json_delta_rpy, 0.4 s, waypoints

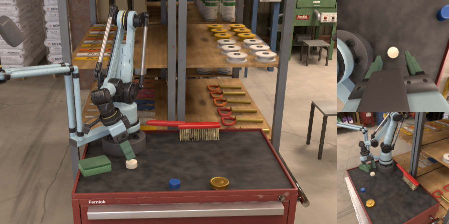R 123 -96 60, 16 32 -93, 89 -46 0, 65. Camera 1106 -972 721, -63 69 -37, 74 67 0

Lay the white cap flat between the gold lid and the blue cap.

{"arm": {"position": {"x": 6.3, "y": 9.4, "z": -34.6}, "rotation": {"roll": 0.0, "pitch": 0.1, "yaw": 0.0}}}
